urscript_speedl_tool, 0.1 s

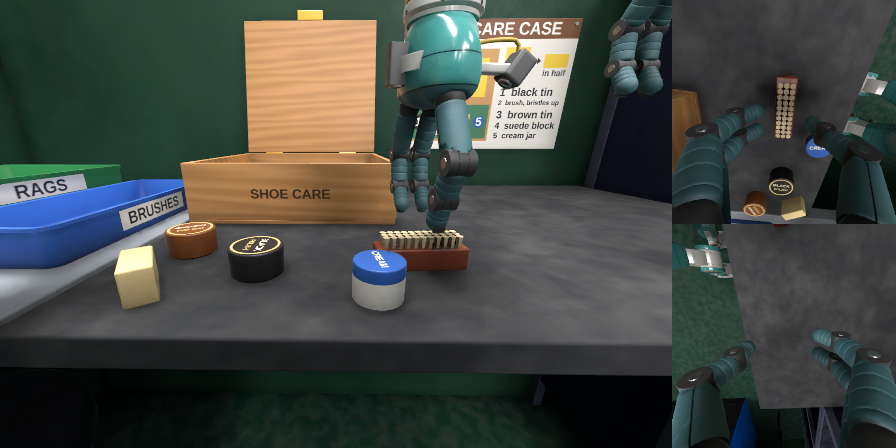R 293 -57 253, 1 100 0, 1 0 100, 63, tips 0 -41 145, 12 40 147, -12 40 147. L 84 59 256, 0 100 1, 7 1 -100, 45, tips 0 32 146, 12 -31 146, -12 -30 146. Base. Head 0 17. Camera 124, 0 29 96, 100 0 0

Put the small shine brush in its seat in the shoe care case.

speedl(in_tool([0.000, 0.000, 0.000, 0.00, 0.00, 0.00]), a=5) # right
rq_move(126) # right
set_thumb([0.000, 0.000, 0.000]) # right
set_index([0.000, 0.000, 0.000]) # right
set_middle([0.000, 0.000, 0.000]) # right
speedl(in_tool([0.003, 0.002, 0.025, -0.10, 0.08, 0.00]), a=5) # left
rq_move(167) # left
set_thumb([0.000, 0.000, 0.000]) # left
set_index([0.000, 0.000, 0.000]) # left
set_middle([0.000, 0.000, 0.000]) # left
set_base([0.000, 0.000, 0.00])
set_head([0.00, 0.00])
